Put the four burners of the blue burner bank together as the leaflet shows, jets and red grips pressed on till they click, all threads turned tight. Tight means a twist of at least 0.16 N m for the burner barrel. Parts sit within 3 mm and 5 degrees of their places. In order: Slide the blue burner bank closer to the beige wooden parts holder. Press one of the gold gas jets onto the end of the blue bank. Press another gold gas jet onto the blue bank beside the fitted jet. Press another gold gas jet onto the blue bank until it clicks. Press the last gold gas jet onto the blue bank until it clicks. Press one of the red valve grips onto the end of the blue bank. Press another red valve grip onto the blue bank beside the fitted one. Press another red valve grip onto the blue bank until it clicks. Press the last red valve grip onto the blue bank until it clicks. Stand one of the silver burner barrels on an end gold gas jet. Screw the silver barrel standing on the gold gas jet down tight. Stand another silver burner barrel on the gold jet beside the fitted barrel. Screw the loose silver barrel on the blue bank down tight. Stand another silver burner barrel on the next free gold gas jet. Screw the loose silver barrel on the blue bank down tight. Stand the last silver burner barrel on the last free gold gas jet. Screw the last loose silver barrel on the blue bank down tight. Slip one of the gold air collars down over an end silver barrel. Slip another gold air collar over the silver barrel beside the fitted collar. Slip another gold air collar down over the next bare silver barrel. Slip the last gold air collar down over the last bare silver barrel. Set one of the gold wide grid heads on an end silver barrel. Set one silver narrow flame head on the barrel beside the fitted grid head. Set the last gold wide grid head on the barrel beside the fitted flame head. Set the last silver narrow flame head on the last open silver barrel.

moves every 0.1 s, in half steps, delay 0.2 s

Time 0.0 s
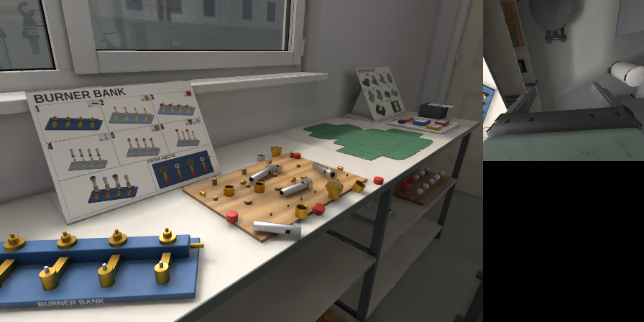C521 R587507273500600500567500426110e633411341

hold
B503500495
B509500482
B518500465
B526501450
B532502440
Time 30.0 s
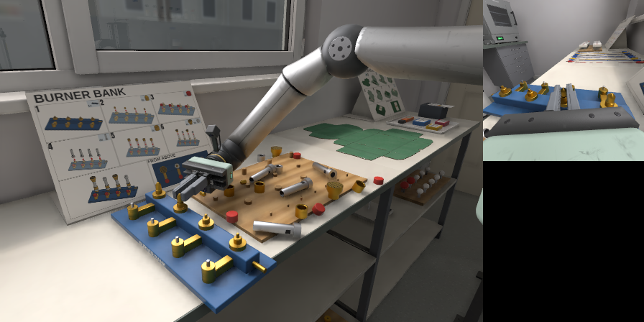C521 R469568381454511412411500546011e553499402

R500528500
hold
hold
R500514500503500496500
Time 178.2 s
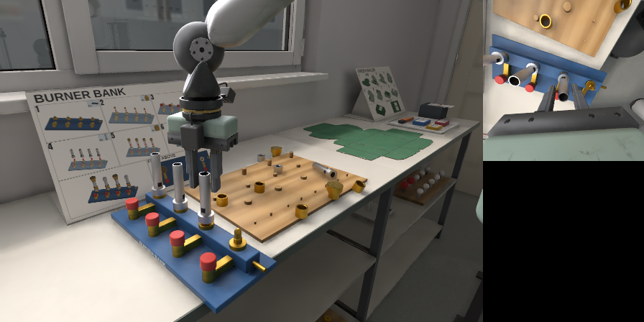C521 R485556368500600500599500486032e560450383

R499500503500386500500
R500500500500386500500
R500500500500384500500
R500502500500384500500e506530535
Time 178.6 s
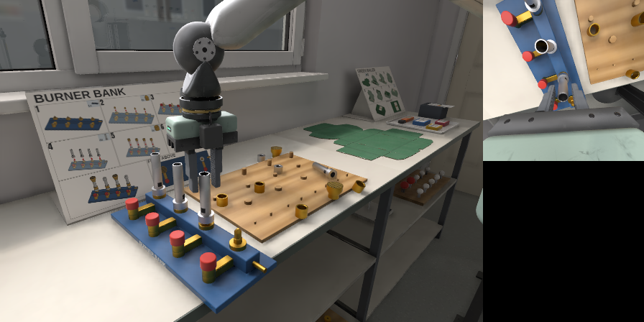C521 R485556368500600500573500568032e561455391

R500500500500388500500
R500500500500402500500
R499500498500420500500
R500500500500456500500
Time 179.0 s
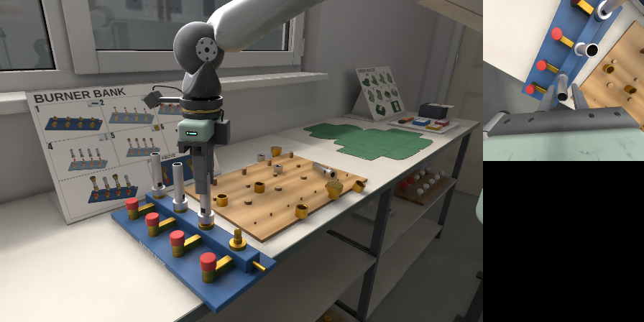C521 R485556368500600500498500600032e562460397

R500500500500486500500
hold
hold
R500500500500502500468
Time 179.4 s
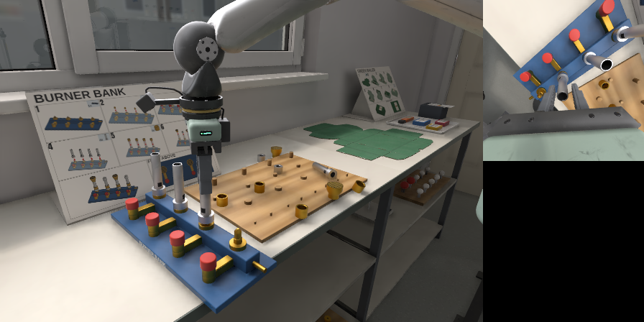C521 R485556368500600500477500597032e562461398

hold
R501500502
R501500502500500500500
R501500502500508500500
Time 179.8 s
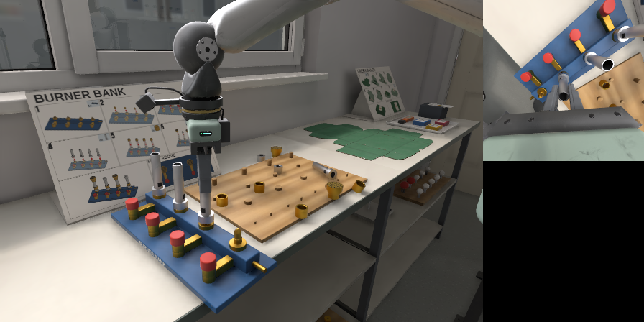C521 R485556368500600500478500598019e562461398

R501500502500548500500e499494494
R501500502500592500500
R501500502500610500500
R501500502500614500500
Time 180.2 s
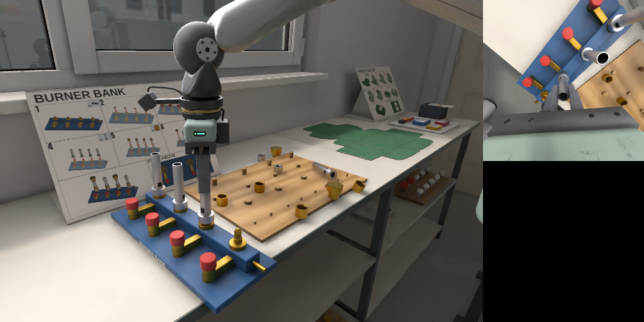C521 R485556368500600500514500599019e562459396

R501500502500614500500
R501500502500614500500e496478473
R501500502500612500500
R501500502500612500500
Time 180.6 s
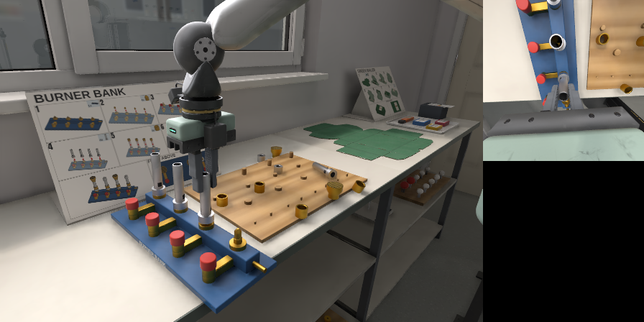C521 R485556368500600500585500552019e561454389

R501500502500614500500
R501500502500614500500
R500500500500612500500e494484469
R501500502500612500500
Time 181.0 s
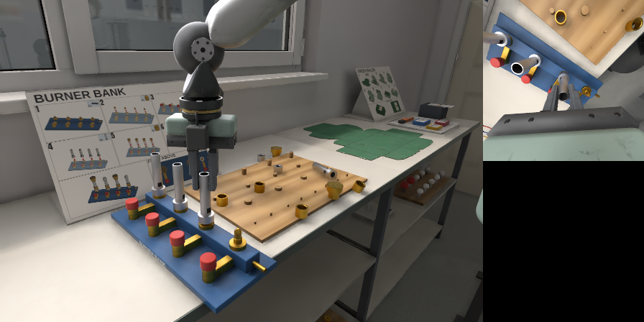C521 R485556368500600500595500469019e560449381

R501500502500614500500
R501500502500614500500
R501500502500614500500
R501500502500612500500
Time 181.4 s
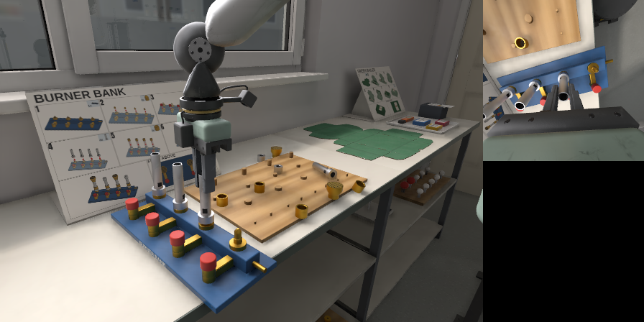C521 R485556368500600500537500407019e559445374

R501500502500612500500e495494467
R501500502500612500500
R501500502500614500500
R501500502500614500500
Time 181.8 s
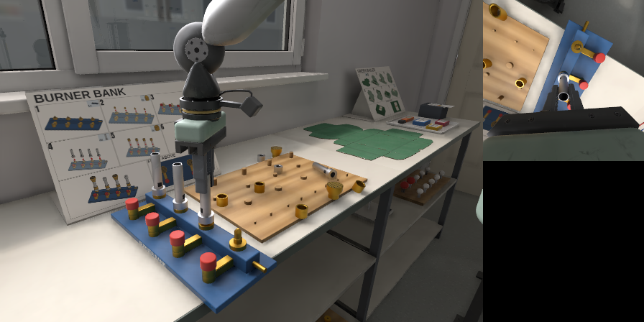C521 R485556368500600500453500412019e558444365

R501500502500614500500
R501500502500612500500
R501500502500612500500e494500469
R501500502500614500500
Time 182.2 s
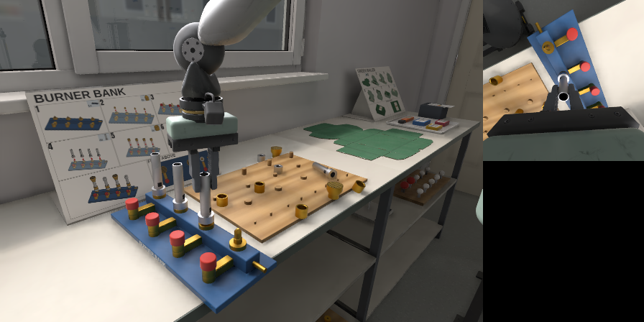C521 R485556368500600500402500479019e556443356

R501500502500612500500
R501500502500612500500
R501500502500612500500
R501500502500612500500
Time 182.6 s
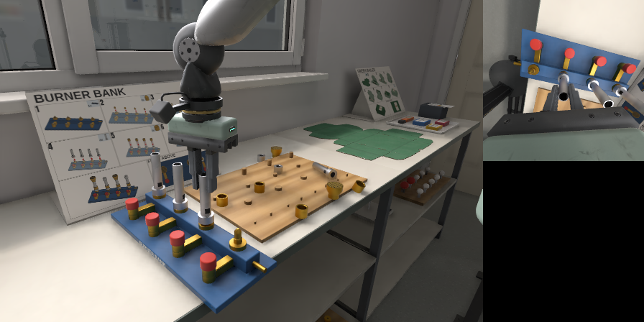C521 R485556368500600500421500562019e555443348

R501500502500614500500
R501500502500606500500e493508470
R501500502500564500500
R501500502500522500500
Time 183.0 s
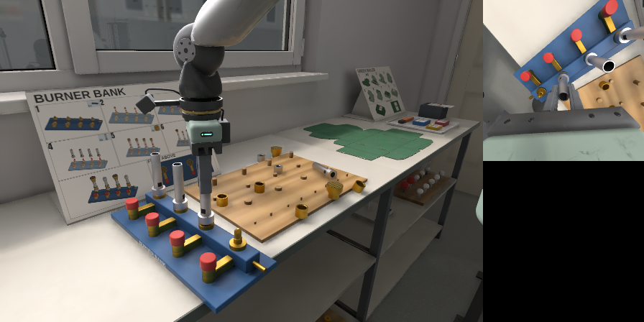C521 R485557368500600500495500600019e553445340

hold
hold
R501500502500448500510
R501500502500398500500
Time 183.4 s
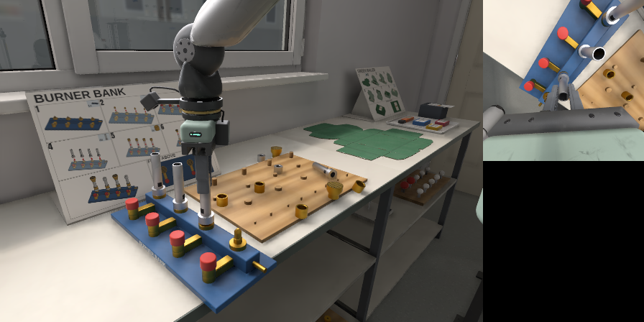C521 R485557368500600500505500600019e553445339

R501500502500382500500
R499500498500382500500
R499500498500384500500e507494543
R500502500500384500500
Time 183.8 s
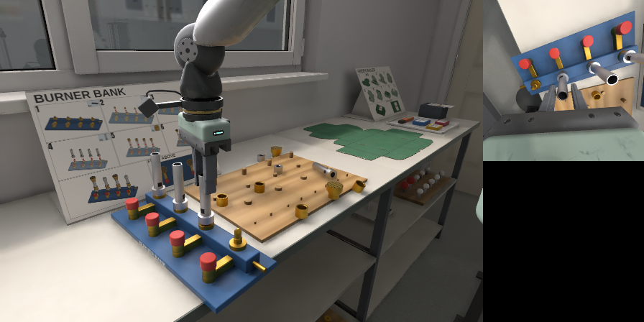C521 R485557368500600500429500571029e554444347

R500500500500384500500
R501500497500384500500
R500500500500384500500
R500500500500384500500
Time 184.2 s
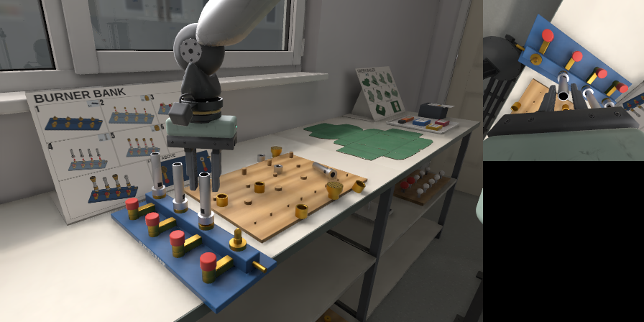C521 R485557368500600500401500489029e556443356

R500500500500384500500e506504546
R502500499500384500500
R500500500499384498500
R499500498502384499500
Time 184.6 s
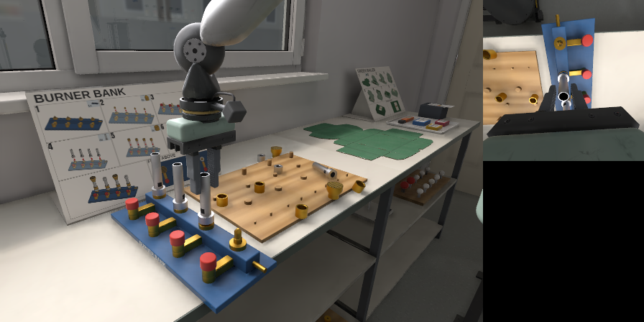C521 R485557368499600500447500415029e557443365

R500502500500384500500
R501500502500384500500
R500500500500384500500e507514543
R500500500500384500500
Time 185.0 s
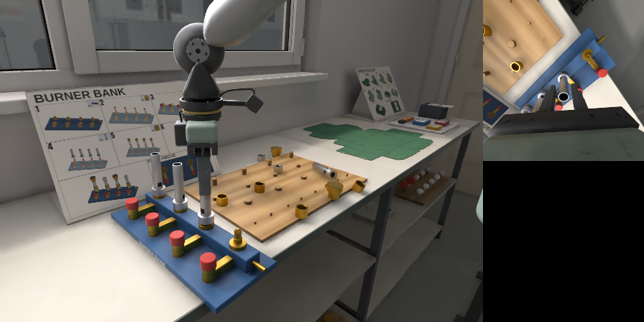C521 R485557368500600500533500406029e558445373

R501500502500384500500
R500500500500384500500
R499502498500384500500
R500500500500384500500e505524539
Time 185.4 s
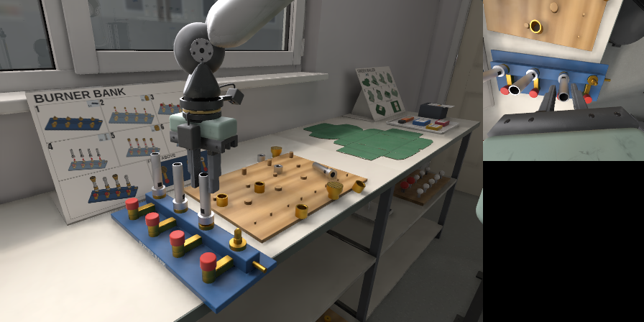C521 R485557368500600500595500467029e560449382

R500500500500384500500
R500500500500392500471
R500500500500434500500
R500500500500478500500
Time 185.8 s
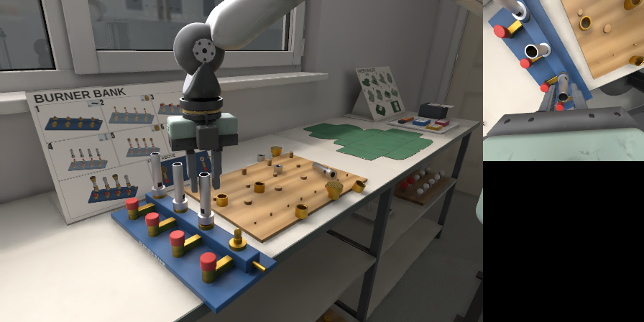C521 R485557368500600500586500551027e561454389

hold
R500500500500510500500
R500502500500552500500
R500502500500594500500
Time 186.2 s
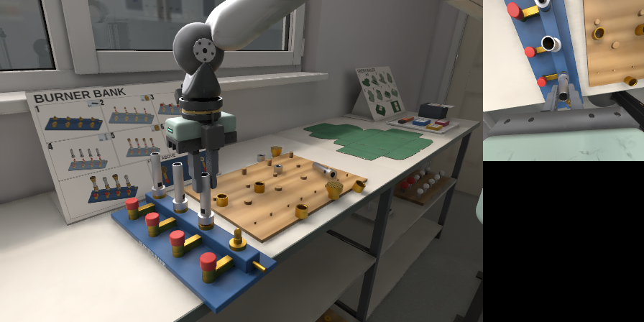C521 R485556368500600500582500557019e561454390

R500502500500612500500e495480471
R500502500500616500500
R500502500500616500500
R500502500500616500500
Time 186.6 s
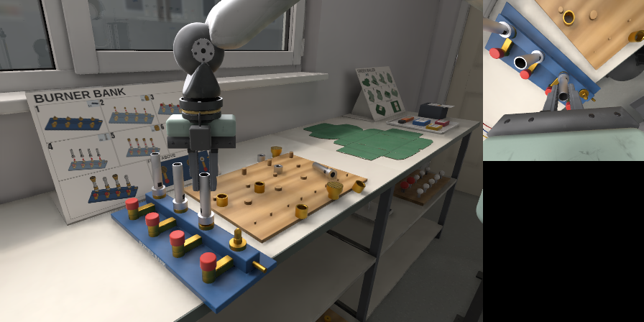C521 R485557368500600500598500481019e560450383

R500502500500618500500
R500502500500618500500e495488467
R500502500500616500500
R498502501500616500500
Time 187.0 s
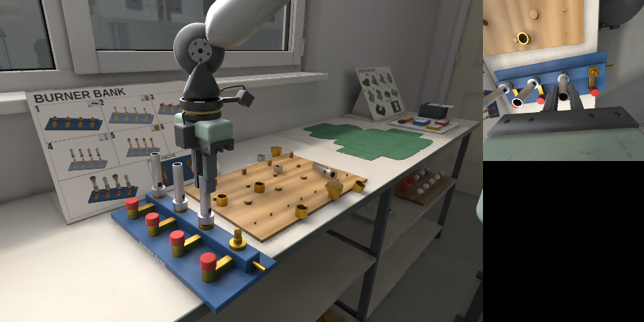C521 R485557368500600500546500411019e559446375

R498502501500616500500
R498502501500616500500
R499502503500616500500
R499502503500616500500e495496467
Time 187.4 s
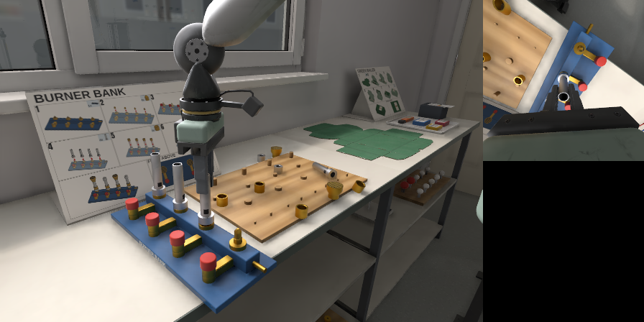C521 R485557367500600500460500408019e557444366

R499502503500616500500
R499502503500616500500
R499502503500616500500
R499502503500616500500
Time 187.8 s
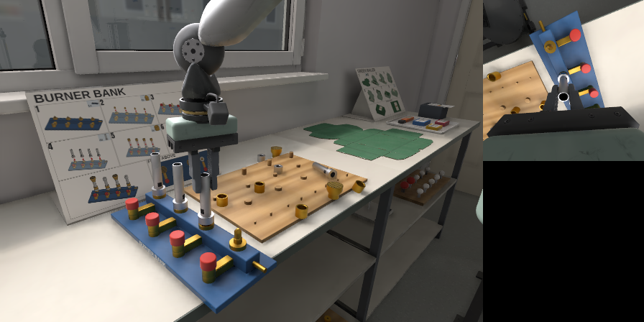C521 R485557367500600500403500474019e556443357

R501502502500616500500
R501502502500616500500e494502468
R501502502500618500500
R501500502500608500500
